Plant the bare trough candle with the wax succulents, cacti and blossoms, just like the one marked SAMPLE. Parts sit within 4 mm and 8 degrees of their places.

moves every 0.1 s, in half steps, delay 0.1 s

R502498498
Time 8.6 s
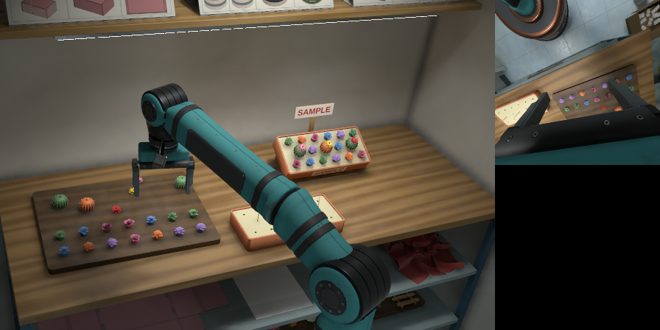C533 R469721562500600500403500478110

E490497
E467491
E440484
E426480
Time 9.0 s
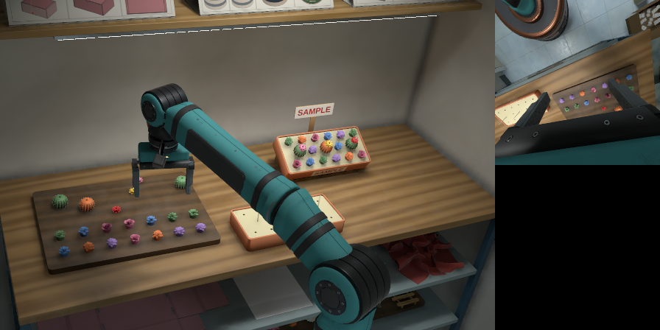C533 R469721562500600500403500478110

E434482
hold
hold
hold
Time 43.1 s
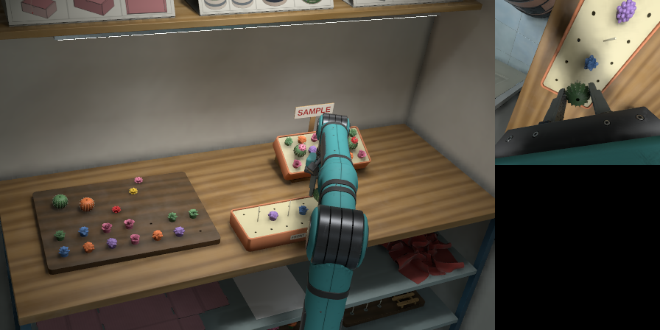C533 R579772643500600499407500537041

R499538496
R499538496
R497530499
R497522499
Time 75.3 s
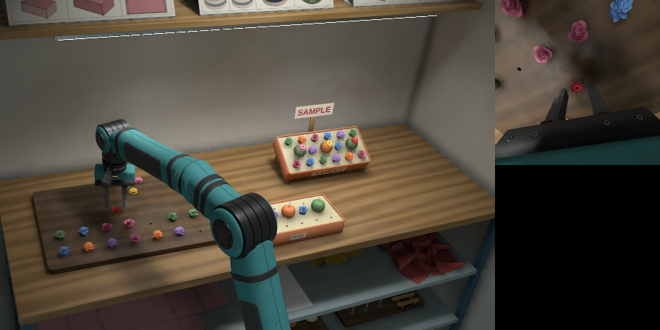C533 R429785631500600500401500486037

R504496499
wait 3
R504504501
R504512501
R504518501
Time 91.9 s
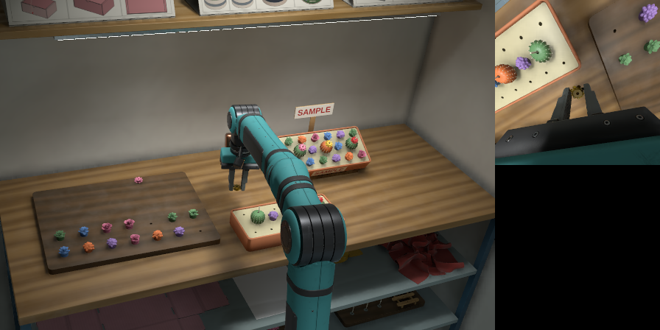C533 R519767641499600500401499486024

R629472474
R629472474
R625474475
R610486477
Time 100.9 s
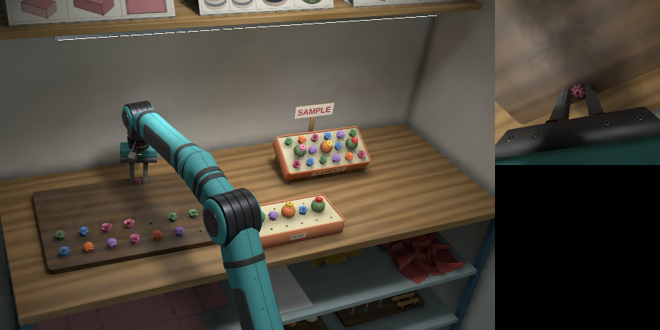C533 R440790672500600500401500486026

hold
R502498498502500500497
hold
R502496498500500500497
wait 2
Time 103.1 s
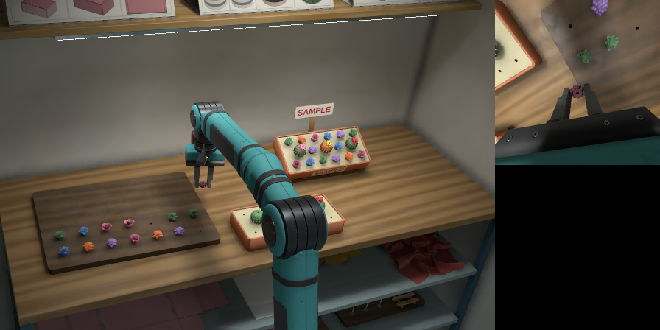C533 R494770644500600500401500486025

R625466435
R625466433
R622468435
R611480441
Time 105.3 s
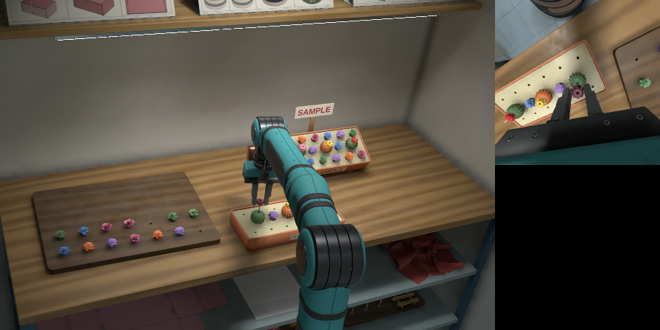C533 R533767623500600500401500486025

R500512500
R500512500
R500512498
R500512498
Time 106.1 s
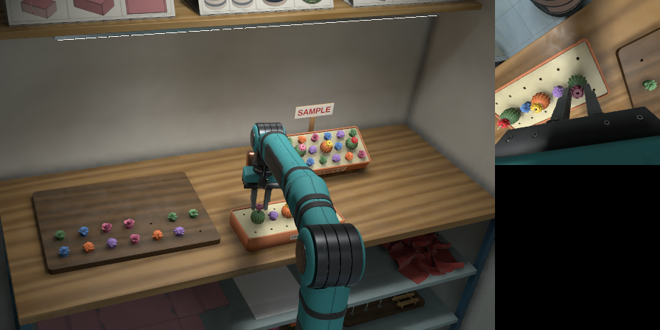C533 R533772624500600500401500486025

R500512498
R500510498
R500506498
hold
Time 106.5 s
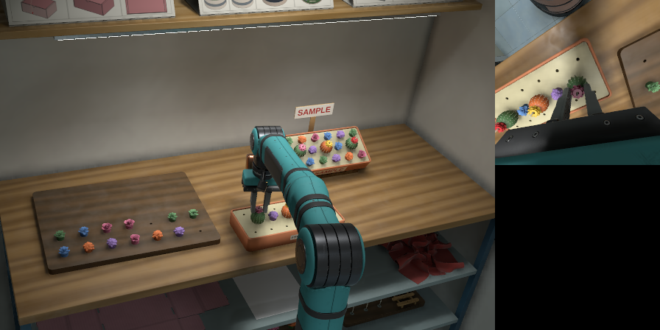C533 R533774624500600500401500486025

hold
R500500498500500500508
hold
hold
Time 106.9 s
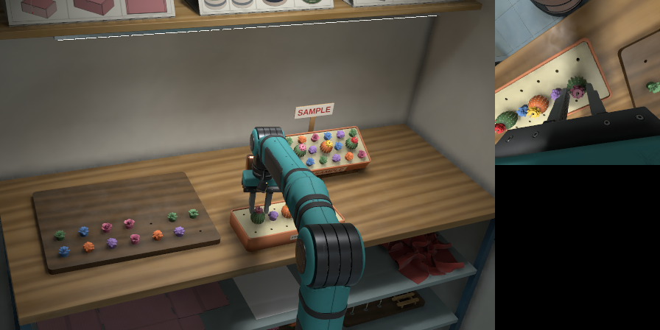C533 R533774624500600500401500486033

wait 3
R500480498
R498460498
R490430501
R475416503500500500510
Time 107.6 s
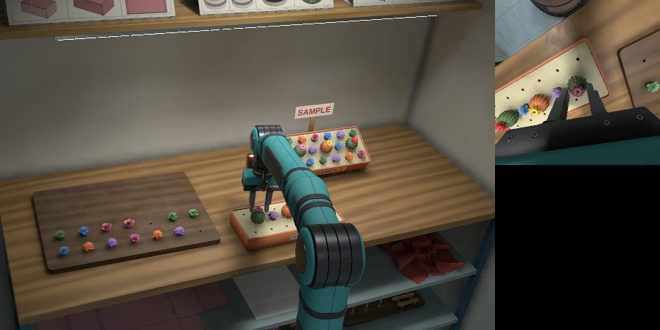C533 R533772624500600500401500486033

R442434510500498500500
R411466515500494500500
R388504520500492500500
R382526520500492500500
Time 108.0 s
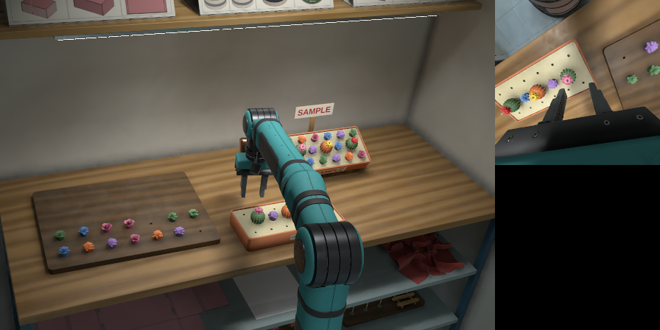C533 R525761625500600500401500485043

R383536519500494502500
R385544518500494502500
R388546519500494502500
R392548519502494500500
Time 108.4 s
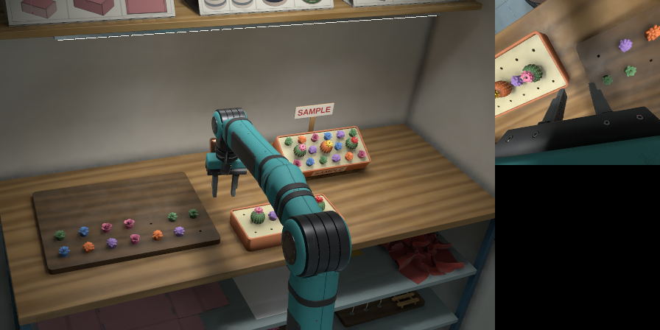C533 R504767629500600500402500480043

R411548516
R432550510
R462546506500498502500
R484538500
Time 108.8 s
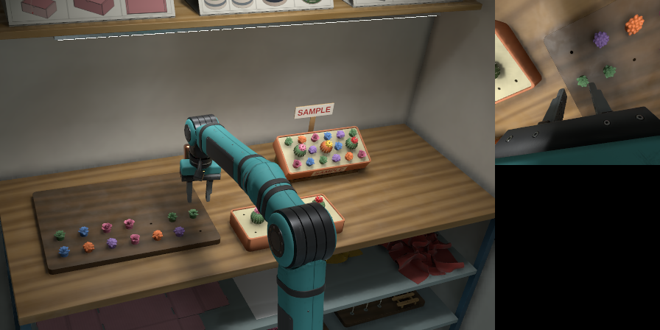C533 R488776632501600500403501478043

R496522499
hold
hold
hold
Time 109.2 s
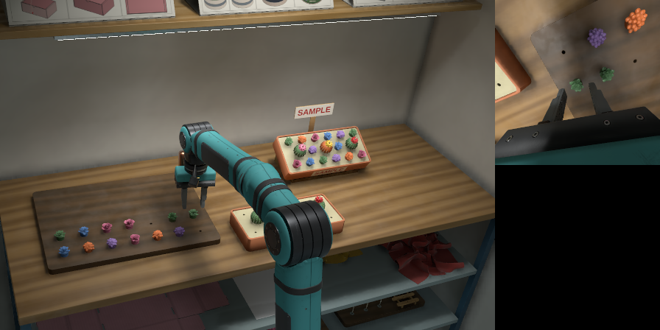C533 R485781632500600500403500477043

hold
R502498499
hold
R504498499
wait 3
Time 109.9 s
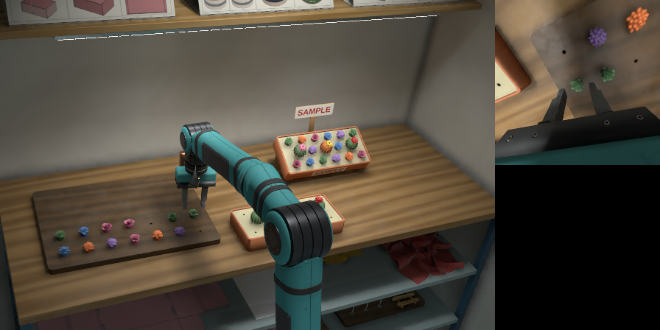C533 R486781632500600500403500477043

R502508500
R502520500
R502530500
R502534499500500500497
R502528499
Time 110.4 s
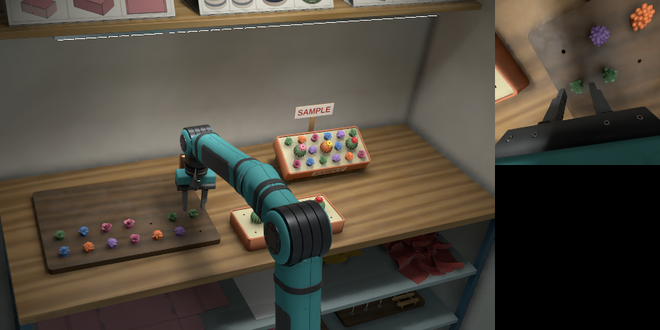C533 R486784633500600500403500477043

R502520499500500500497
R500510498
R500504498500500500497
hold
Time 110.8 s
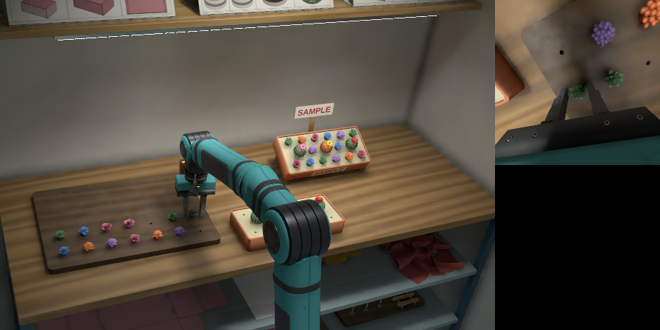C533 R486789633500600500403500477037

R502498499502500500497
hold
R502496499500500500497
hold
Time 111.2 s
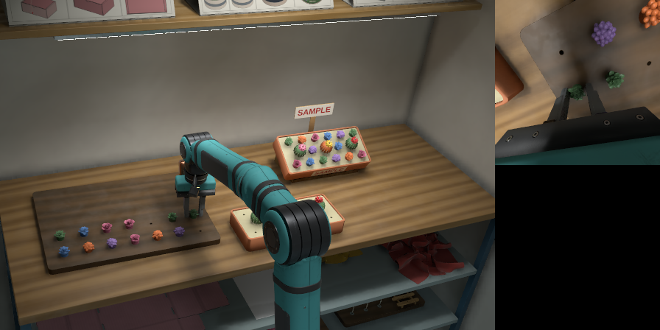C533 R486789633500600500403500477032

R500496498500500500497
hold
hold
hold
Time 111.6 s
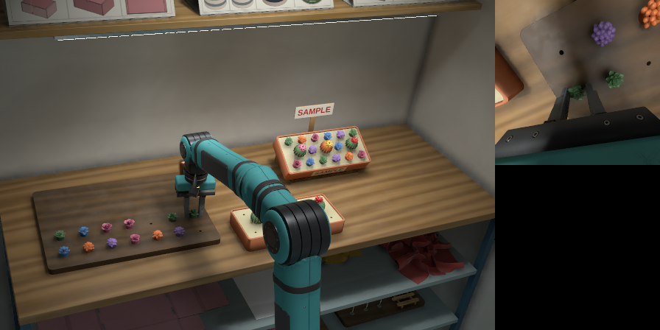C533 R486789633500600500403500477031

hold
R502476499
R504452499
R512416501
R528398505
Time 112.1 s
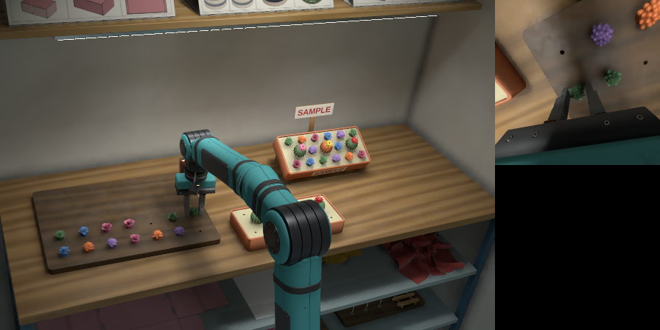C533 R486786633500600500403500477031

R564408515
R601436524
R629468529
R637486530
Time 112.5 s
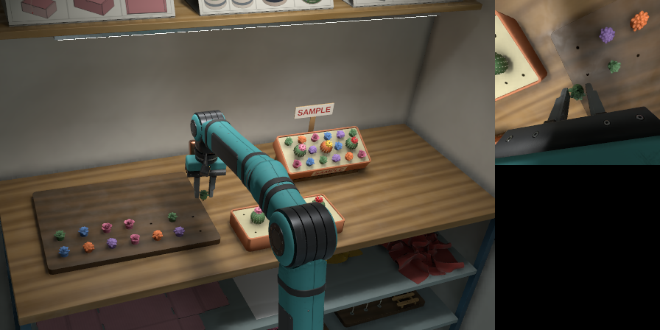C533 R495771635500600500403500477031

R639496531
R641498531
R641500531
R641498531
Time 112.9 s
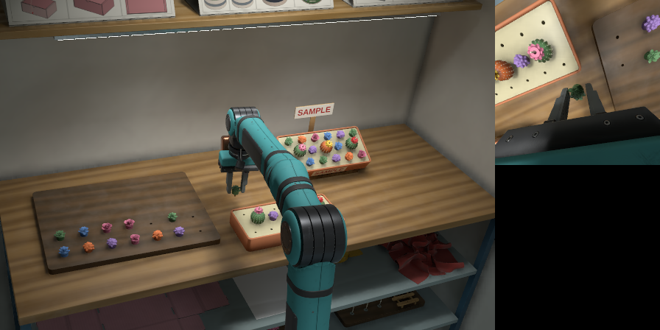C533 R519769641499600500403499477031

R638500533
R638500533
R638500533
R641500531
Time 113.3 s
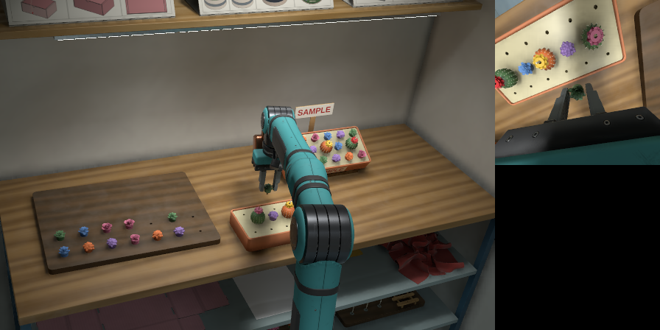C533 R543770647499600500403499477031

R641498531
R637500530
R621508527
R602518522
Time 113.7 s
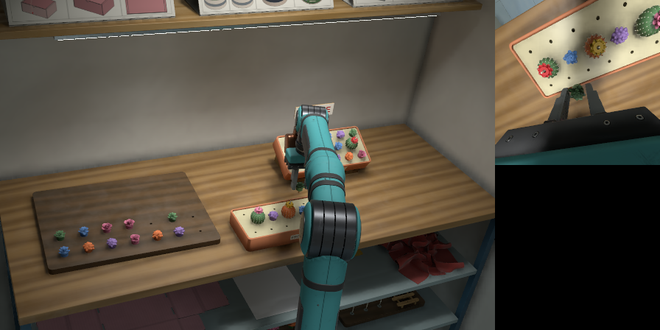C533 R567770652499600500403499477031

R565528513
R530534505
R506526499
hold
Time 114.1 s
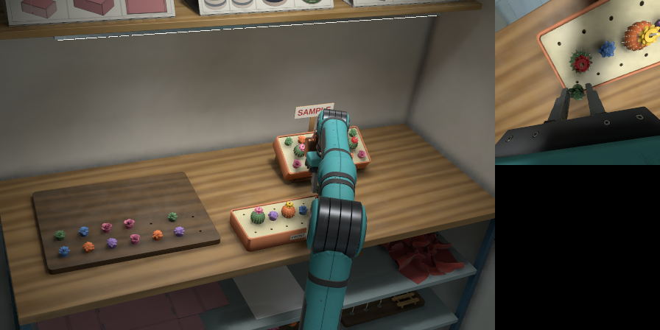C533 R581775656499600500403499477031

hold
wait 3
R497496497
R495496497
hold
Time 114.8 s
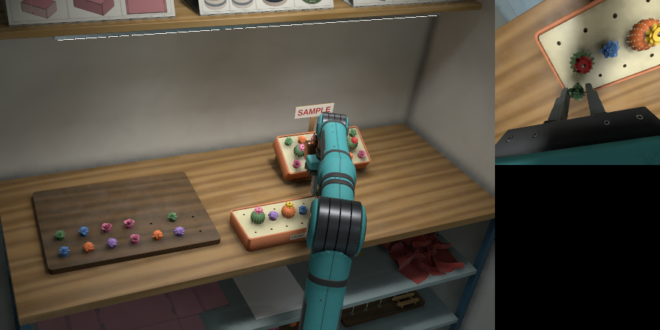C533 R581776656500600500403500477031

hold
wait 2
R498502500
R498506500
R498510500
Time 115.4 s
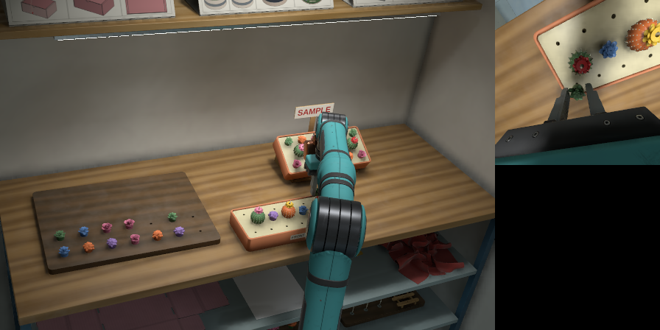C533 R580776655500600500403500477031

R498512500
R499512498
R499512498
R499510498
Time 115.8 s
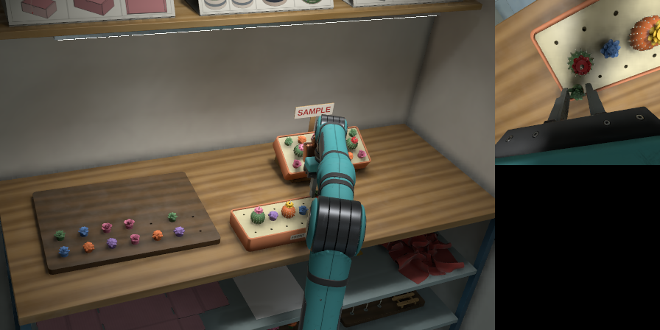C533 R580779656500600500403500477031

R498512500
R498512500
R499508498
hold
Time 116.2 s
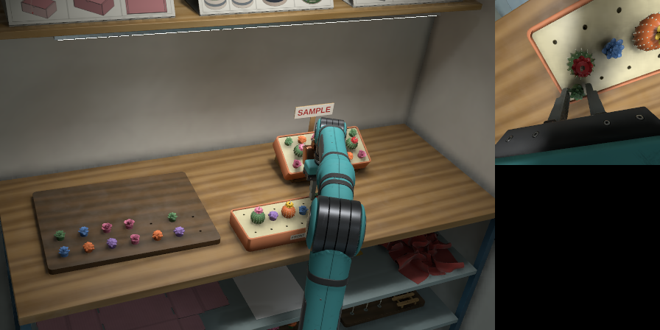C533 R580781656500600500403500477031

hold
R499498498500500500508
hold
hold
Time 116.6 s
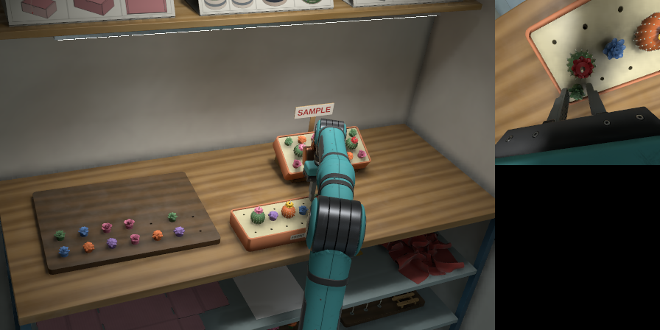C533 R580782656500600500403500477039

hold
R499476498
R499454498
R493420494
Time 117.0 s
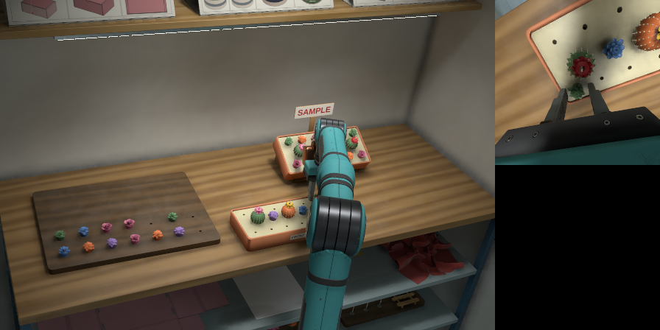C533 R580780656500600500403500477039

R482400490500500500504
R448410475
R415434461
R388466451
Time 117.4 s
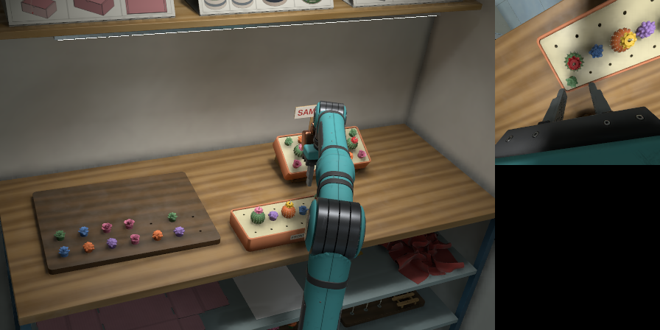C533 R575766654500600500403500477043

R379486445
R378500444
R376506444
R376508444
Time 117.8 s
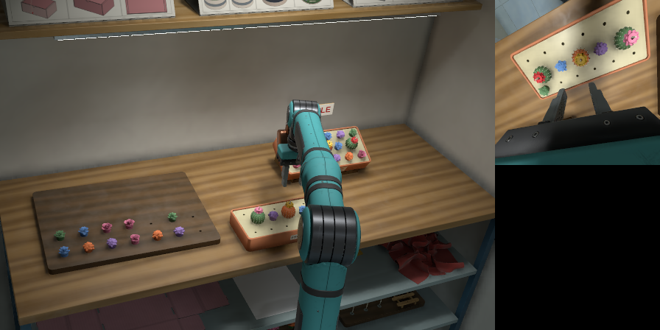C533 R555763645500600500403500477043

R376506444
R378508442
R378508444
R378510444
